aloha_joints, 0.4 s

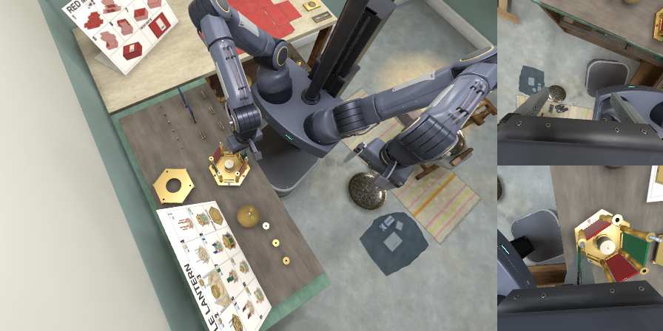R joints -5 42 43 96 -44 73 -9, 412 5 135, 0 0 -100, 96 -26 0, 3. L joints -26 -20 -21 103 -27 97 3, 266 342 304, 0 0 -100, 0 -100 0, 110. Torso joints 476. Base. Camera 662 223 908, -27 -20 -94, -70 71 5
[-0.453, -0.349, -0.364, 1.797, -0.475, 1.700, 0.056, 1.00, -0.089, 0.740, 0.757, 1.682, -0.772, 1.278, -0.160, 0.03, 0.476, 0.000, 0.000, 0.000]

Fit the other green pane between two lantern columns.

[-0.453, -0.349, -0.365, 1.797, -0.475, 1.700, 0.056, 1.00, -0.086, 0.748, 0.752, 1.671, -0.776, 1.279, -0.170, 0.04, 0.476, 0.000, 0.000, 0.000]
